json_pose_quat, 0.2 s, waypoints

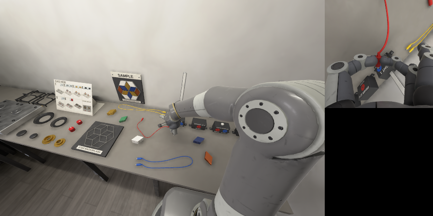R 525 217 126, 34 16 -93, 75 55 37, 3, tips 0 -15 156, 30 99 175, 0 11 159, -30 95 176. Base. Camera 22 172 752, 73 15 -66, 19 -98 0
{"arm": {"position": [0.525, 0.217, 0.126], "rotation": [0.118, 0.450, 0.872, 0.153], "gripper": 0.003, "thumb": [0.000, -0.015, 0.156], "index": [0.030, 0.099, 0.175], "middle": [0.000, 0.011, 0.159], "ring": [-0.030, 0.095, 0.176]}, "base": [0.000, 0.000, 0.000]}

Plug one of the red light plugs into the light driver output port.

{"arm": {"position": [0.527, 0.170, 0.125], "rotation": [0.109, 0.369, 0.905, 0.183], "gripper": 0.000, "thumb": [0.000, 0.005, 0.142], "middle": [0.000, -0.021, 0.132]}}
